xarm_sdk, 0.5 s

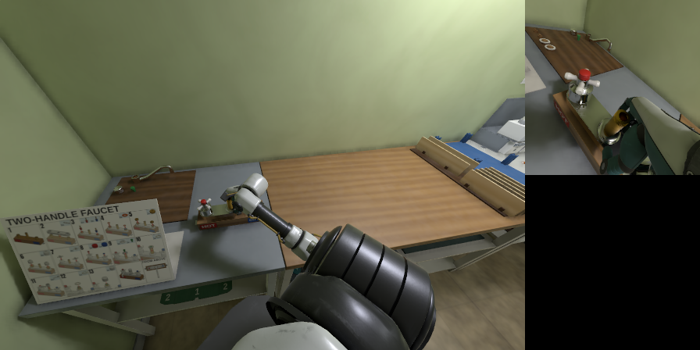R 459 -325 74, 5 22 -97, 97 -23 0, 34, tips 15 13 110, 15 81 112, 6 43 74, -10 41 64, -22 39 58. Base. Head -48 42. Camera 47 -67 689, 50 -55 -67, -74 -67 0
arm.set_servo_cartesian([459.3, -325.3, 74.4, 179.9, -12.9, 76.9])
arm.set_gripper_position(305)
arm.move_thumb(14.9, 12.9, 110.3)
arm.move_index(14.9, 81.3, 111.6)
arm.move_middle(6.1, 43.3, 73.9)
arm.move_ring(-9.7, 41.3, 64.3)
arm.move_little(-21.8, 39.3, 58.4)
base.move(0.0, 0.0, 0.0)
head.move(-48.0, 42.0)

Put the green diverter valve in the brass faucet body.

arm.set_servo_cartesian([458.9, -325.4, 135.4, 179.9, -12.9, 76.9])
arm.set_gripper_position(308)
arm.move_thumb(14.6, 12.5, 110.0)
arm.move_index(15.1, 81.7, 112.0)
arm.move_middle(6.1, 43.3, 74.0)
arm.move_ring(-9.7, 40.3, 65.3)
arm.move_little(-21.6, 39.4, 58.8)
base.move(0.1, 0.0, 0.0)
head.move(-47.8, 42.0)
